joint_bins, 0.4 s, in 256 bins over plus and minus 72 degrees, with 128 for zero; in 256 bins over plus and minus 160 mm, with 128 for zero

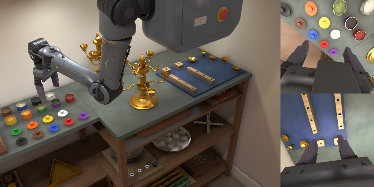R joints 97 47 -126 110 -69 -5 150, 396 -308 208, -9 -14 -99, -2 99 -13, 53. L joints 10 3 21 97 -3 -108 16, 460 401 170, 0 0 -100, 57 -82 0, 94. Torso joints 654. Base. Camera -722 682 898, 70 -45 -56, -56 -82 -3

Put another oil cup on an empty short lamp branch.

117 145 134 120 132 117 118 145 128 128 128 128 128 128 128 255 129 128 128 128
